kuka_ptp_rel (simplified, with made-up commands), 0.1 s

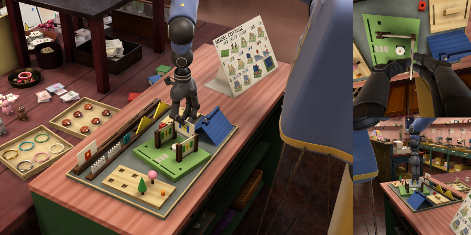R joints 110 14 -125 127 -56 1 -48, 523 -12 147, -3 -4 -100, -43 -90 5, 0, tips 0 -11 175, 15 9 177, -15 9 178. Torso joints 831. Camera 95 1303 1107, 27 -78 -57, -94 -33 0

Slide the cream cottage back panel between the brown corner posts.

PTP_REL {A1 -0.76, A2 -0.16, A3 -0.37, A4 -0.37, A5 0.15, A6 -0.57, A7 -0.81}
